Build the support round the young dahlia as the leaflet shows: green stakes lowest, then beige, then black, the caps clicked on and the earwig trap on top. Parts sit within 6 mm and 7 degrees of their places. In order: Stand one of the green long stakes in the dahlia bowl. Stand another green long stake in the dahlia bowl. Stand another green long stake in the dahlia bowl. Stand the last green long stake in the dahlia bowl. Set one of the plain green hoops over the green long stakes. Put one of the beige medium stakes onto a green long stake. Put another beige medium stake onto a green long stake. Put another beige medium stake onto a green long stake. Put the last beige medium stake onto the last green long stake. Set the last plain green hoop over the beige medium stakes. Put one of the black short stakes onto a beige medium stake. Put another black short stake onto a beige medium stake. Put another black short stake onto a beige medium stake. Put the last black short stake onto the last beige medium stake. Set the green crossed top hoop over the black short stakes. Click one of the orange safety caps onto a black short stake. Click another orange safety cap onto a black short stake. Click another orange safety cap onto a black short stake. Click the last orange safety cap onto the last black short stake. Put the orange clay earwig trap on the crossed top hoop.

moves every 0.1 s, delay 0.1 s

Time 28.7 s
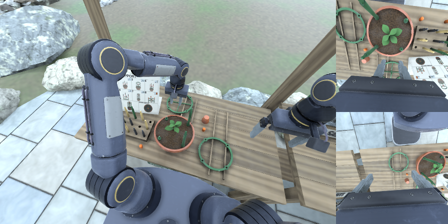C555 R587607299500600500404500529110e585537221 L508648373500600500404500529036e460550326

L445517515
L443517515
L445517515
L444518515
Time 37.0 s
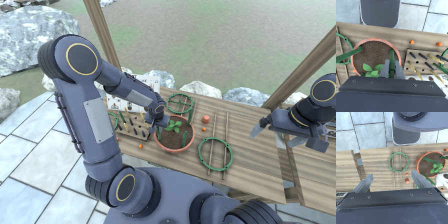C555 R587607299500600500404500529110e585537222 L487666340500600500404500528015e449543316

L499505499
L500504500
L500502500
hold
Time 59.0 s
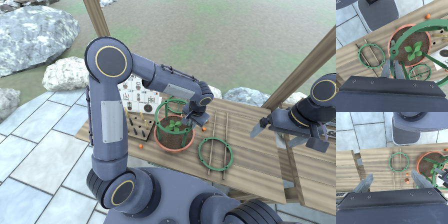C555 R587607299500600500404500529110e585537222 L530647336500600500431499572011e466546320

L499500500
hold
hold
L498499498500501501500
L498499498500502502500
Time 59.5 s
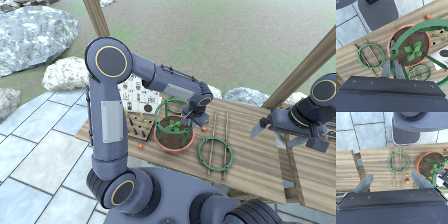C555 R587607299500600500404500529110e585537222 L529648336500600500431499572011e466546320

L498499498
hold
L499500499
hold
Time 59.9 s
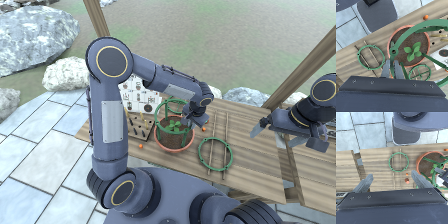C555 R587607299500600500404500529110e585537222 L529648335498600500432498573011e466546320

hold
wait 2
L499500499500501500500
L499501499
L499503499e499504505
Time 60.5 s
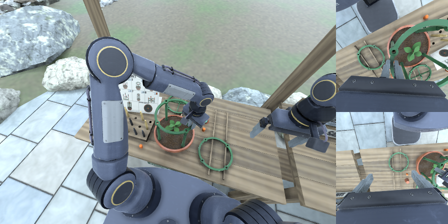C555 R587607299500600500404500529110e585537222 L529648335498600500432498573011e466546320

L499504499500500500500e499504505
L499505500e501502503
L499505500
L499505499
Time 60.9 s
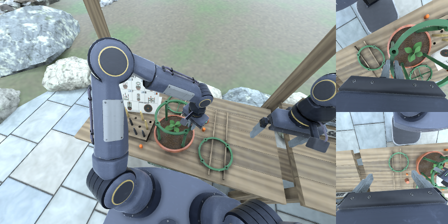C555 R587607299500600500404500529110e585537221 L529649335498600500433499574011e467547322

L499504499
L499504499
L499504499
L499504499
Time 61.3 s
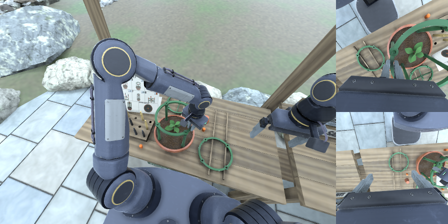C555 R587607299500600500404500529110e585537222 L529652335498600500433499574011e467548323

L499505500
L499505500
L499504499
L499504499
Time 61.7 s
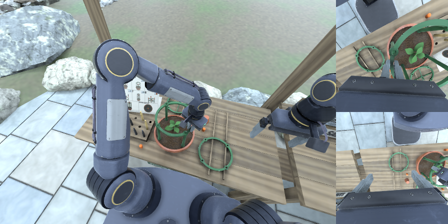C555 R587607299500600500404500529110e585537221 L529655335498600500433499574011e468549324

L499503499
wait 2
L499501500
L499500499500500500527
hold
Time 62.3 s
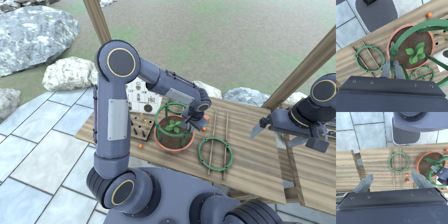C555 R587607299500600500404500529110e585537222 L529656335498600500433499574011e469550324

L499500499
hold
hold
hold
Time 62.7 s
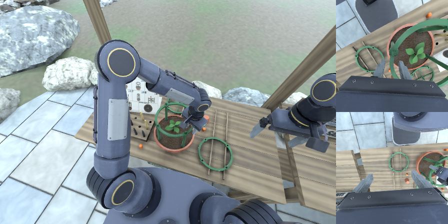C555 R587607299500600500404500529110e585537222 L529656335498600500433499574038e469550324

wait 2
L498490500
L494481503500499500503
L482482511500496499500
L470488520500493499500
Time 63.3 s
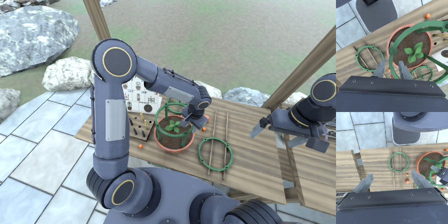C555 R587607299500600500404500529110e585537221 L528652336498600500432499573038e467548322

L459494527500491500495
L452498532500490500500
L451500533500490500500
L451500533500490500505
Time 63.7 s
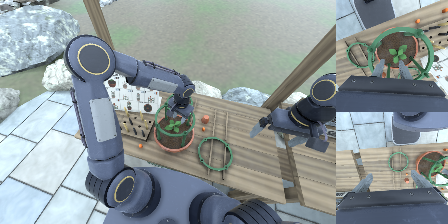C555 R587607299500600500404500529110e585537222 L514649346499600500425499566041e454545320

L450500533501489500500
L451500532501489500500
L451503532500489500500
L450509531500489500500e481509506
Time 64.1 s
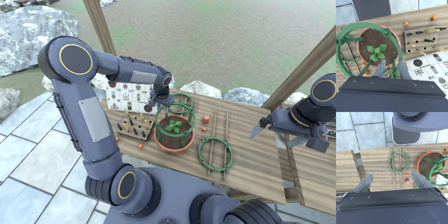C555 R587607299500600500404500529110e585537222 L491649363500600500414500551036e444546319

L453518527501489500500e483512509
L456526521501490500500
L464538512501491500500
L475548501501493500500
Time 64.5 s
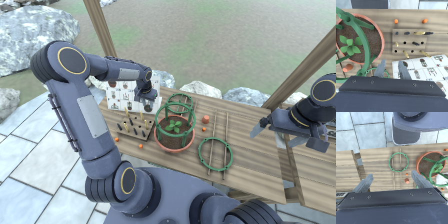C555 R587607299500600500404500529110e585537221 L469657375500600499407500536036e436551322

L487552491500496500500
L497548486500498500500
L502538486
L504523489
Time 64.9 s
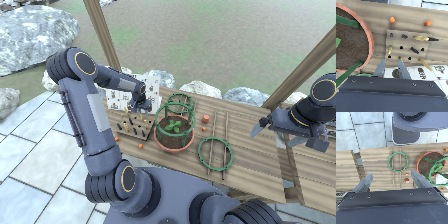C555 R587607299500600500404500529110e585537221 L463679373500600499404500529036e436560331

L502511493
hold
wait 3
L501499499
hold
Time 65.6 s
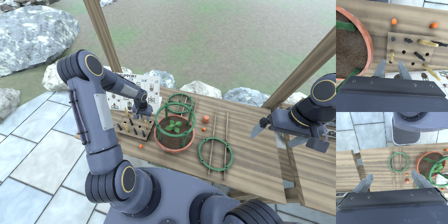C555 R587607299500600500404500529110e585537221 L463685370500600500404500529036e438562334

hold
hold
L500510499
L500521499
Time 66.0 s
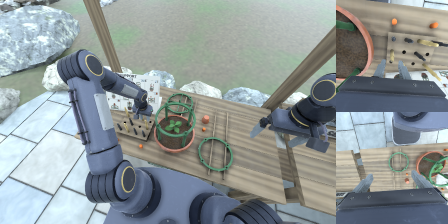C555 R587607299500600500404500529110e585537221 L464685370500600500404500529036e438562334

L500528499
L500531499
L501527498
L500522499
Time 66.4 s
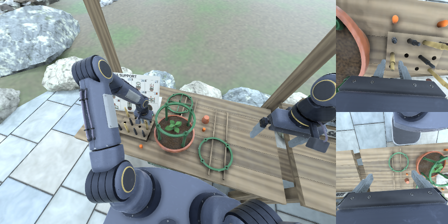C555 R587607299500600500404500529110e585537221 L464699370500600499404500529036e441570340

L500515500e501512507
L499511499e501510505
L500506499e502505503
Le501502501
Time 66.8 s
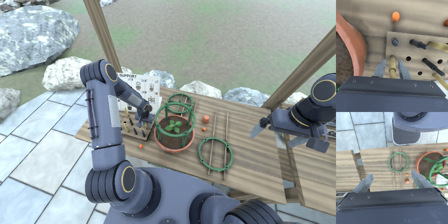C555 R587607299500600500404500529110e585537221 L464705370500600499404500529036e443576344

hold
L499499499500499500464
hold
hold
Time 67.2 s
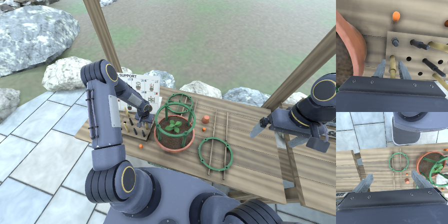C555 R587607299500600500404500529110e585537221 L464705370500600500404500528036e443576344

hold
hold
hold
hold
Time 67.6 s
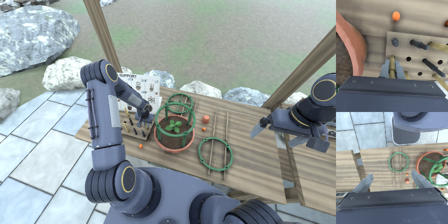C555 R587607299500600500404500529110e585537221 L464705370500600500404500528015e443576344

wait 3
L500485499
L500469500
L500453501
L499443502500500500500
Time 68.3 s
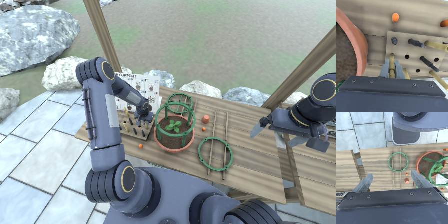C555 R587607299500600500404500529110e585537221 L464699370500600500404500528015e441571341

L498438503
L499438503
L501436503e489471468
L504437500e492475469
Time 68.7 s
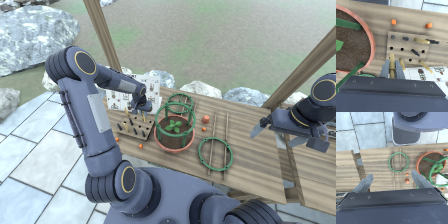C555 R587607299500600500404500529110e585537221 L463672372500600500404500528015e436555327

L511440494
L520443488
L530450480
L537458474
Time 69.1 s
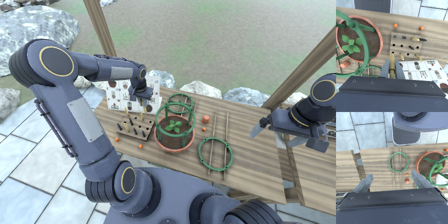C555 R587607299500600500404500529110e585537222 L468646370500600500404500528015e435544313

L542466469
L546473466
L548478465
L550480464
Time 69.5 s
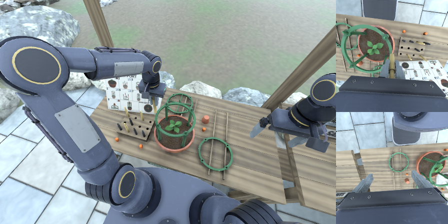C555 R587607299500600500404500529110e585537222 L486630357500600500404500528015e438538304

L548482464
L549483463
L548488464
L545495466
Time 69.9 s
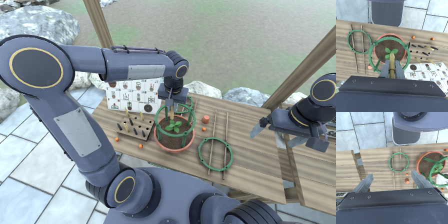C555 R587607299500600500404500529110e585537222 L508622341500600500404500528015e445537303

L532510476
L518522486
L507523494e510506512
L501516498
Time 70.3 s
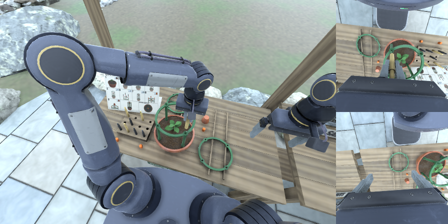C555 R587607299500600500404500529110e585537222 L522624331499600500404500528015e454537307

L499508499
L498502499
hold
hold
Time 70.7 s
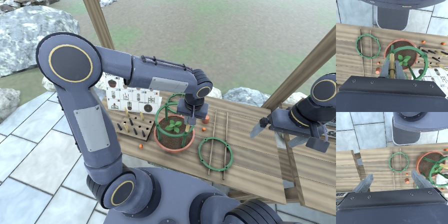C555 R587607299500600500404500529110e585537222 L523630330500600500404500528015e455538309

hold
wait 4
L498501499
L498503499
L498504499
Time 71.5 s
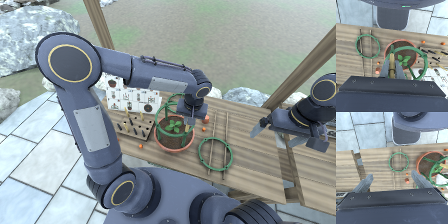C555 R587607299500600500404500529110e585537222 L523631330500600500404500528015e455538309

L498504499
L499504499
L499505499
L499505499
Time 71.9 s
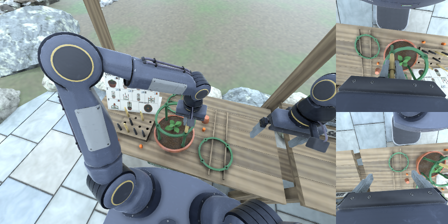C555 R587607299500600500404500529110e585537222 L523633330500600500404500528015e455539310

L499504500
L499503500
L499504499
L499504499
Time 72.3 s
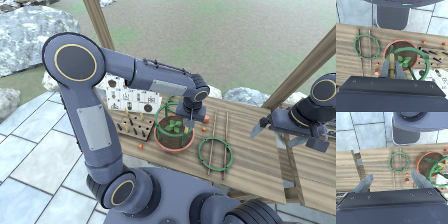C555 R587607299500600500404500529110e585537222 L522635330500600500404500528015e456539311

L499504499
L499504499
L499504499
L500503499
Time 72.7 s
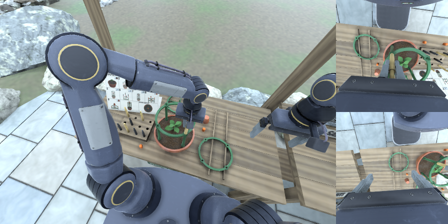C555 R587607299500600500404500529110e585537222 L522637330500600500404500528015e457540311

hold
L499501499
hold
hold
hold
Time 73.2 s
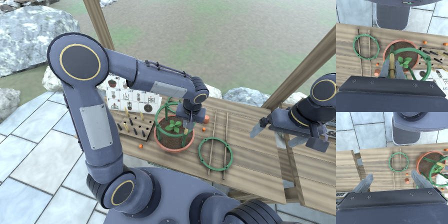C555 R587607299500600500404500529110e585537222 L522638330500600500404500528015e457540312

L499499499
hold
hold
hold
L499500499500500500521
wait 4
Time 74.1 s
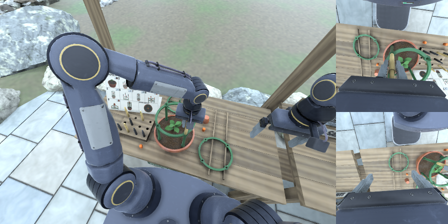C555 R587607299500600500404500529110e585537222 L522638330500600500404500528022e457540312

hold
L500499499
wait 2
L499486499
L499472499
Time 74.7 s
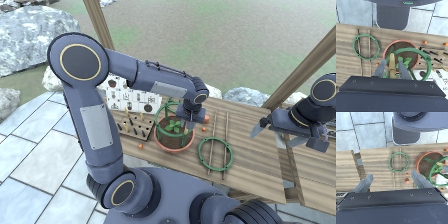C555 R587607299500600500404500529110e585537222 L523638330500600500404500528036e457540312

L499459499
L498453500
L491460506
L481474514
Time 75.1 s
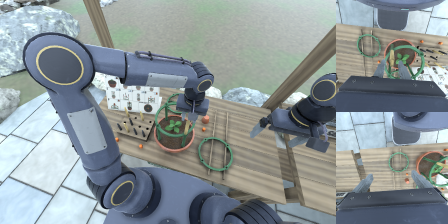C555 R587607299500600500404500529110e585537222 L522621330500600500404500528036e452537306

L470494524
L460509533
L457519535
L456524536
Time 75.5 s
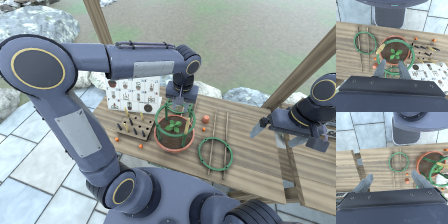C555 R587607299500600500404500529110e585537222 L511617340500600500404500528036e445536303

L457524534
L456525534
L457525535
L458526534
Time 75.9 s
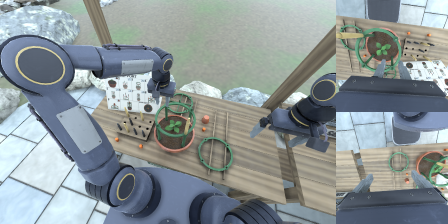C555 R587607299500600500404500529110e585537222 L492628356500600499404500528036e440539306

L459528533
L460530532e490516522
L462533531
L463538530
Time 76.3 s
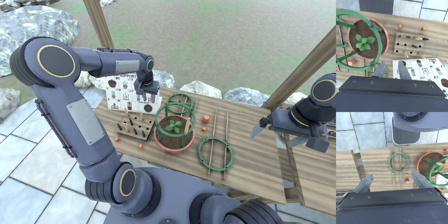C555 R587607299500600500404500529110e585537221 L474641371500600499404500528036e437544314

L467541527
L470546524
L476550519
L483552514
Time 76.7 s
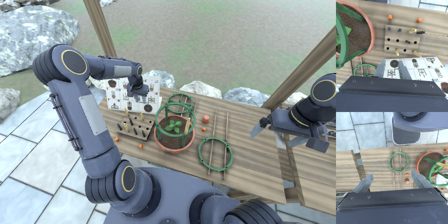C555 R587607299500600500404500529110e585537221 L460657383500600499404500528036e434555326

L490549509
L496539504
L499528500
L500517499
